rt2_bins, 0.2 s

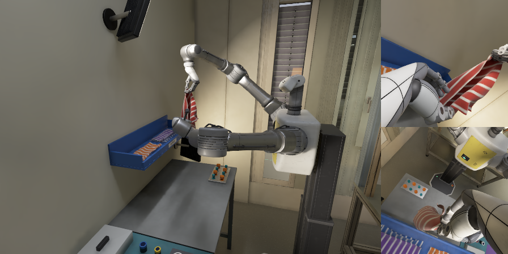R 669 -95 683, 53 -7 -85, -84 12 -53, 0, tips 17 43 135, 24 54 136, 7 53 136, -11 52 132. L 637 16 513, -25 -94 -21, -97 26 0, 30, tips 15 -28 134, 25 -74 135, 7 -74 135, -11 -74 132. Base. Camera 216 1178 831, 31 -91 -28, -95 -32 -1

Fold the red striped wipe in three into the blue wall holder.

0 128 128 128 128 128 128 255 128 128 128 128 128 128 128 128 128 128 128 128 128 128 128 128 128 128 180 128 128 128 128 128 128 128 128 128 128 128 128 128 128 128
